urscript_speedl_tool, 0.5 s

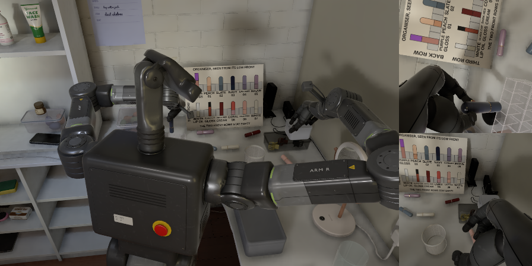R 310 578 858, -48 87 13, 26 0 97, 20, tips 15 22 124, 15 71 125, 6 44 74, -10 40 66, -21 39 60. L -122 697 1097, -40 88 25, -53 0 -85, 7, tips 15 -31 124, 15 -61 125, 7 -45 63, -10 -43 56, -22 -42 51. Base. Camera 862, 0 58 82, 100 1 0

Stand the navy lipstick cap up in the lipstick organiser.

speedl(in_tool([0.000, 0.000, 0.000, 0.00, 0.00, 0.00]), a=5) # right
rq_move(201) # right
set_thumb([0.000, 0.000, 0.000]) # right
set_index([0.000, 0.000, 0.000]) # right
set_middle([0.000, 0.000, 0.000]) # right
set_ring([0.000, 0.000, 0.000]) # right
set_little([0.000, 0.000, 0.000]) # right
speedl(in_tool([0.001, 0.001, 0.008, 0.00, 0.00, 0.00]), a=5) # left
rq_move(255) # left
set_thumb([0.000, 0.000, 0.000]) # left
set_index([0.000, 0.000, 0.000]) # left
set_middle([0.000, 0.000, 0.000]) # left
set_ring([0.000, 0.000, 0.000]) # left
set_little([0.000, 0.000, 0.000]) # left
set_base([0.000, 0.000, 0.000])
